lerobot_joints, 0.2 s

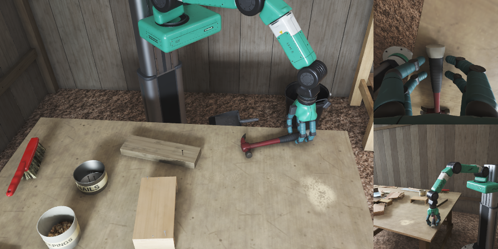R joints -12 75 64 -3 42 37, 652 115 19, -2 -4 -100, 92 -40 0, 40, tips 18 -28 146, 18 28 146, -18 28 146, -18 -28 146. Torso joints 862. Camera 1239 -734 896, -65 42 -64, 59 81 -7
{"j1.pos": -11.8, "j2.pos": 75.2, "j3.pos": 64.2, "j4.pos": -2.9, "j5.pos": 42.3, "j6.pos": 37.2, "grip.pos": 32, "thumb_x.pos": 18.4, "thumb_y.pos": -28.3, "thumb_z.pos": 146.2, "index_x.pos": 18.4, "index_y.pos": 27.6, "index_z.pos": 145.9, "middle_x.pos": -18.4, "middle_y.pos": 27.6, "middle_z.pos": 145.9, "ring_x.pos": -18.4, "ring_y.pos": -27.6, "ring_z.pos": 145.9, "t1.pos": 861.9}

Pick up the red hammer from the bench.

{"j1.pos": -11.8, "j2.pos": 75.7, "j3.pos": 64.0, "j4.pos": -2.9, "j5.pos": 41.9, "j6.pos": 37.2, "grip.pos": 35, "thumb_x.pos": 18.4, "thumb_y.pos": -30.1, "thumb_z.pos": 147.1, "index_x.pos": 18.4, "index_y.pos": 30.4, "index_z.pos": 146.9, "middle_x.pos": -18.4, "middle_y.pos": 30.4, "middle_z.pos": 146.9, "ring_x.pos": -18.4, "ring_y.pos": -30.4, "ring_z.pos": 146.9, "t1.pos": 861.9}
